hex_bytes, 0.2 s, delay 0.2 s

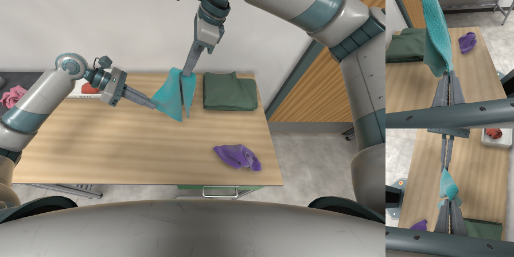R -18 347 416, -35 93 0, 1 0 100, 4. L -156 480 383, 74 67 -1, 5 -7 -100, 4. Base. Head 0 60. Camera 1510, 0 87 50, 100 0 0

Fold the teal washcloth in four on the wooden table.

83780088B80183681AFFF78C7C270F81C6C5827F36800800800800800
